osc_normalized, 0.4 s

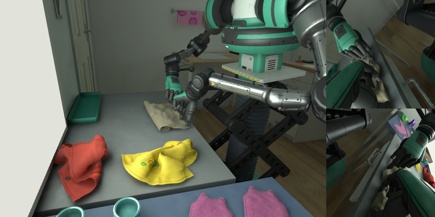R 310 -102 740, 16 0 -99, -2 100 -1, 29, tips 15 16 124, 14 77 125, 7 44 74, -10 41 66, -21 39 60. L 308 45 740, 16 0 -99, -1 100 0, 32, tips 15 -13 124, 15 -78 125, 6 -44 74, -10 -41 65, -22 -39 60. Base. Camera 562 718 1089, -22 -89 -39, -97 23 2

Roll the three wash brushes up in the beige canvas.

[-0.002, -0.035, -0.001, -0.009, 0.009, -0.001, 0.39, 0.000, 0.000, 0.000, 0.006, 0.003, 0.000, 0.000, 0.000, 0.000, 0.000, 0.000, 0.000, 0.000, 0.000, 0.000, -0.007, 0.032, 0.000, 0.000, 0.009, 0.000, 0.77, 0.007, -0.106, -0.010, 0.008, 0.088, -0.013, 0.002, 0.002, -0.011, 0.000, 0.003, -0.010, 0.005, 0.000, -0.013, 0.000, 0.000, 0.000]
